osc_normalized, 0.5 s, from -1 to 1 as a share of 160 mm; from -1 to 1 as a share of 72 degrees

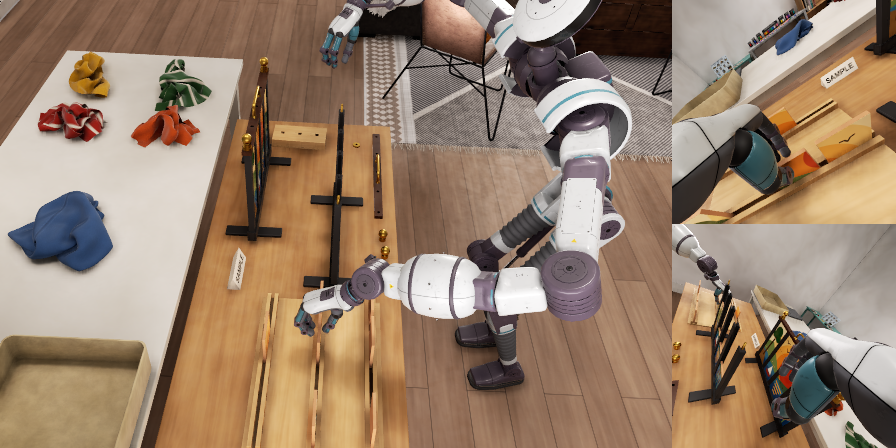R 619 -381 436, 12 11 -99, 73 67 17, 41, tips 21 27 153, 30 88 155, 6 88 154. L 752 427 106, 3 -1 -100, -99 15 -4, 17, tips 22 -40 153, 30 -77 154, 6 -78 154. Base. Camera 884 1495 1453, -11 -73 -67, -99 11 4

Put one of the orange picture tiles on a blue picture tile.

[0.000, 0.000, 0.000, 0.000, 0.000, 0.000, 0.31, 0.000, 0.000, 0.000, 0.000, 0.000, 0.000, 0.000, 0.000, 0.000, -0.002, 0.000, -0.057, 0.000, 0.000, 0.000, 0.72, 0.001, 0.002, 0.009, 0.000, 0.016, 0.003, -0.001, 0.014, 0.004, 0.000, 0.000, 0.000]
